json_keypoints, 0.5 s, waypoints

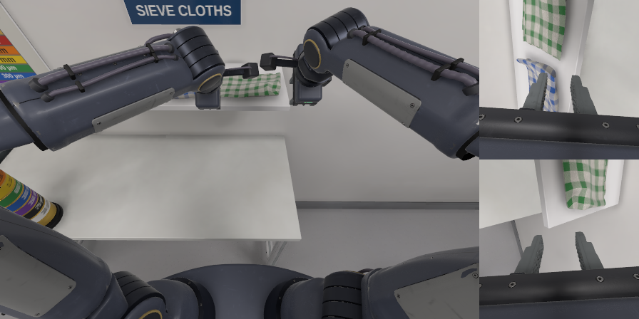R 511 -137 430, 61 1 -79, 79 0 61, 43. L 516 66 429, 71 0 -71, -71 0 -71, 31. Base. Head 0 52. Camera 47 0 748, 61 0 -79, 0 -100 0
{"right": {"points": [437.3, -137.4, 524.8, 486.3, -136.8, 410.9, 535.7, -136.7, 449.4]}, "left": {"points": [430.9, 65.6, 513.7, 497.8, 65.6, 410.9, 533.8, 65.7, 446.9]}, "base": [0.0, 0.0, 0.000], "head": [0.001, 0.909]}

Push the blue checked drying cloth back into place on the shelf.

{"right": {"points": [435.3, -180.7, 528.9, 437.8, -180.7, 401.9, 516.1, -180.3, 430.9]}, "left": {"points": [435.7, 111.8, 539.0, 471.3, 111.8, 421.3, 518.2, 112.1, 447.8]}, "base": [0.0, -0.2, 0.000]}
